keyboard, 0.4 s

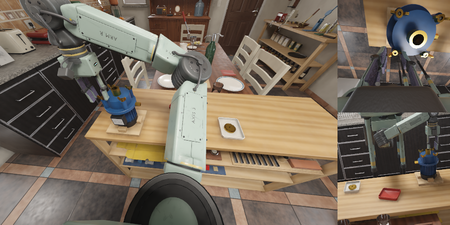R -268 271 344, 0 100 -1, 100 0 -1, 36. Base. Head 5 47. Camera 490, 0 73 68, 100 0 0

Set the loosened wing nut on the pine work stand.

> a5 f1 w19
